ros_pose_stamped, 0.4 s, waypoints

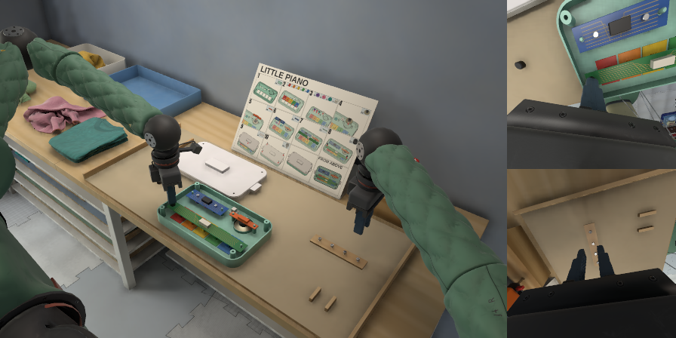R 724 -315 131, 0 0 -100, -100 -6 0, 22. L 535 147 61, 1 0 -100, -45 -89 -1, 0. Camera 32 -596 802, 60 54 -59, 67 -74 1
right_pose: {position: {x: 0.7242, y: -0.3145, z: 0.1312}, orientation: {x: -0.729, y: 0.685, z: 0.000, w: 0.002}}
right_gripper: {position: 0.0217}
left_pose: {position: {x: 0.5354, y: 0.1467, z: 0.0610}, orientation: {x: -0.973, y: 0.231, z: -0.003, w: 0.002}}
left_gripper: {position: 0.0000}

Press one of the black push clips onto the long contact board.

right_pose: {position: {x: 0.7253, y: -0.3145, z: 0.1302}, orientation: {x: -0.729, y: 0.685, z: 0.001, w: 0.001}}
left_pose: {position: {x: 0.5353, y: 0.1469, z: 0.0483}, orientation: {x: -0.973, y: 0.231, z: 0.000, w: 0.000}}
